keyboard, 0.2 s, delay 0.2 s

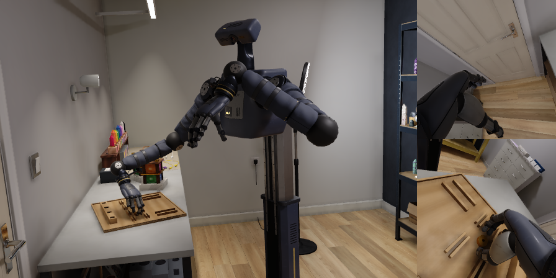R -371 596 1738, 2 100 -2, 65 -3 -76, 35, tips 16 21 124, 24 72 125, 7 72 125, -10 40 66, -21 39 59. L -14 189 1162, 0 100 0, 84 0 54, 96, tips 15 12 123, 21 -106 124, 4 -106 125, -13 -107 122, -28 -104 102. Base. Camera 625, -1 16 99, 100 6 0

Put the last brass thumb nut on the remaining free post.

-
